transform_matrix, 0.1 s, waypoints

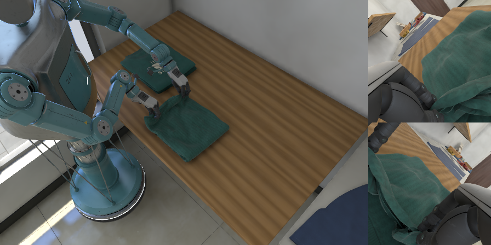R 387 30 853, 17 -10 -98, 84 -51 19, 1, tips 15 37 124, 21 51 126, 5 55 124. L 516 144 854, 15 -13 -98, -74 65 -20, 0, tips 15 -35 125, 21 -49 125, 5 -49 126. Base. Camera 579 -783 1888, -5 59 -80, 100 0 -6
right matrix: 0.516 0.840 0.166 0.387 0.857 -0.507 -0.098 0.030 0.002 0.193 -0.981 0.853; gripper: 0.001; thumb: 0.015 0.037 0.124; index: 0.021 0.051 0.126; middle: 0.005 0.055 0.124
left matrix: -0.659 -0.737 0.151 0.516 -0.752 0.645 -0.131 0.144 -0.001 -0.200 -0.980 0.854; gripper: 0.000; thumb: 0.015 -0.035 0.125; index: 0.021 -0.049 0.125; middle: 0.005 -0.049 0.126
base: 0.000 0.000 0.000

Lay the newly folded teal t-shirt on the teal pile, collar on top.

right matrix: 0.524 0.841 0.132 0.393 0.852 -0.518 -0.081 0.027 0.001 0.155 -0.988 0.840; gripper: 0.000; thumb: 0.019 0.069 0.109; index: 0.019 0.028 0.114; middle: 0.005 0.048 0.120
left matrix: -0.655 -0.746 0.121 0.523 -0.756 0.646 -0.107 0.139 0.001 -0.162 -0.987 0.841; thumb: 0.019 -0.069 0.108; index: 0.018 -0.026 0.113; middle: 0.005 -0.036 0.118
